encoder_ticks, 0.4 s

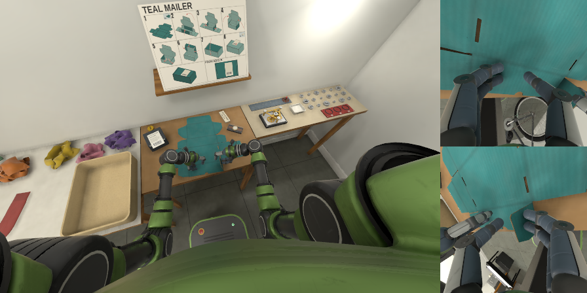R joints 6 -4 98 72 -83 96, 478 -85 60, 13 52 -85, -21 -82 -53, 33, tips 0 -26 145, 12 25 147, -12 25 146. L joints -8 -1 97 51 -75 108, 483 47 25, 7 -24 -97, 23 -94 25, 33, tips 0 26 146, 12 -25 147, -12 -25 147. Torso joints 661. Base. Camera 98 -13 851, 51 -10 -86, -19 -98 0
2118,2001,3162,2863,1100,3141,33,0,-26,145,12,25,147,-12,25,146,1955,2036,3148,2630,1190,3273,33,0,26,146,12,-25,147,-12,-25,147,661,0,0,2048

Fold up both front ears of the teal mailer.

2077,1997,3112,2918,1157,3089,32,0,-26,146,12,25,147,-12,23,146,1970,2033,3173,2637,1162,3278,36,0,26,146,12,-28,148,-12,-27,148,660,0,0,2048
